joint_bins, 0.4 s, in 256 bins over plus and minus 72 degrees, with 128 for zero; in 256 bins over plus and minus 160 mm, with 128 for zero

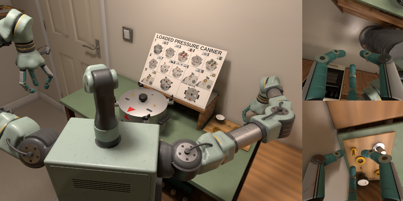R joints 107 66 -112 57 -112 103 29, 492 -618 75, 5 1 -100, -31 95 -1, 50, tips 0 -33 147, 29 16 146, -29 17 146. L joints 154 65 -110 114 -112 150 -85, 301 351 329, 0 0 -100, 24 -97 0, 41, tips 0 29 146, 25 -14 146, -25 -14 146. Torso joints 314. Base. Camera -371 -131 771, 82 4 -57, 8 -100 4

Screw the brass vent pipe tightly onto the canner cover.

121 129 130 130 131 121 132 68 128 135 128 123 126 128 133 125 128 128 128 128 128 128 128 128 75 128 128 128 128 128 128 128 128 128 128 128 128 128
